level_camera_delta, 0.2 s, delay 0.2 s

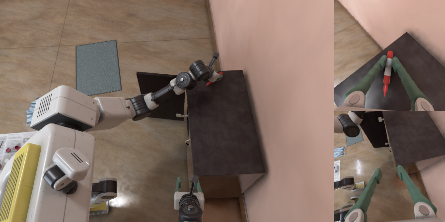R 45 1022 242, 2 77 64, 100 0 -4, 50. L 235 1144 846, 48 76 44, 68 0 -74, 16. Camera 1391, -3 88 48, 100 4 0

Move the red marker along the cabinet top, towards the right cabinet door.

R500500500 L509461493520521497484
